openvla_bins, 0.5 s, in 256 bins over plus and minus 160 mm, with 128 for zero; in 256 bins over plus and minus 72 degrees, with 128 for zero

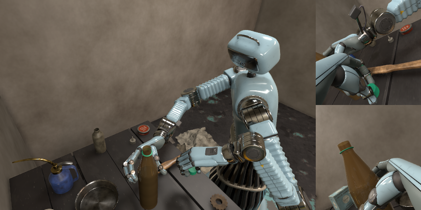R -28 233 664, 34 77 -54, -87 4 -50, 94, tips 16 34 126, 25 144 128, 7 145 128, -12 145 123, -27 148 106. L 134 242 748, -1 83 56, 96 17 -23, 25, tips 16 -69 127, 25 -111 128, 6 -111 127, -11 -105 122, -28 -107 106. Camera 730, 1 -83 -56

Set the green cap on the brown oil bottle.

133 134 122 128 128 128 128 128 146 129 128 110 127 128 110 128 128 111 128 128 110 128 135 57 56 127 107 114 24 128 133 128 128 125 128 128 127 128 128 128 128 128 128 128
